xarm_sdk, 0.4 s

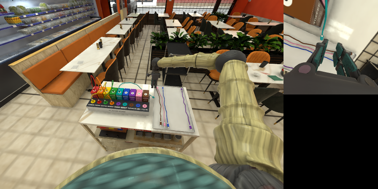R 847 -281 1039, -10 5 -99, 98 -19 -10, 27. Base. Head -11 46. Camera 130 -17 1687, 68 -13 -72, -19 -98 0
arm.set_servo_cartesian([846.9, -281.3, 1038.5, -174.1, -1.6, 78.7])
arm.set_gripper_position(205)
base.move(0.0, 0.0, 0.0)
head.move(-11.2, 45.9)

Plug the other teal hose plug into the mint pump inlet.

arm.set_servo_cartesian([842.0, -294.8, 1005.0, -168.7, -0.1, 85.0])
